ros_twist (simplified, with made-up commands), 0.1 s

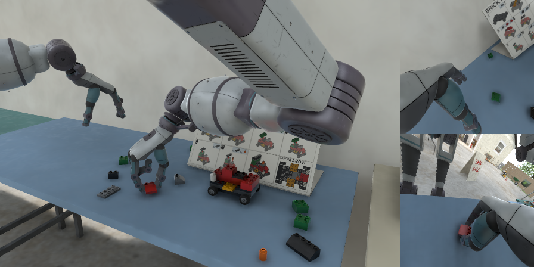R 455 104 31, 0 0 -100, -80 60 0, 13, tips 21 34 153, 24 80 155, 9 54 83. L 559 403 164, -1 1 -100, -99 10 1, 119, tips 21 14 152, 30 -130 154, 6 -130 154. Base. Camera -119 -468 447, 79 53 -31, 56 -83 -1

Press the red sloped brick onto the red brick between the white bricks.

right_twist: {linear: {x: 0.038, y: -0.048, z: 0.134}, angular: {x: 0.00, y: -0.01, z: -1.02}}
right_gripper: {position: 0.000}
right_thumb: {thumb_x: 0.000, thumb_y: 0.000, thumb_z: 0.000}
right_index: {index_x: 0.000, index_y: 0.000, index_z: 0.000}
right_middle: {middle_x: 0.000, middle_y: 0.012, middle_z: -0.010}
left_twist: {linear: {x: 0.000, y: 0.000, z: 0.000}, angular: {x: 0.00, y: 0.00, z: 0.00}}
left_gripper: {position: 0.119}
left_thumb: {thumb_x: 0.000, thumb_y: 0.000, thumb_z: 0.000}
left_index: {index_x: 0.000, index_y: 0.000, index_z: 0.000}
left_middle: {middle_x: 0.000, middle_y: 0.000, middle_z: 0.000}
cmd_vel: {linear: {x: 0.000, y: 0.000}, angular: {z: 0.00}}
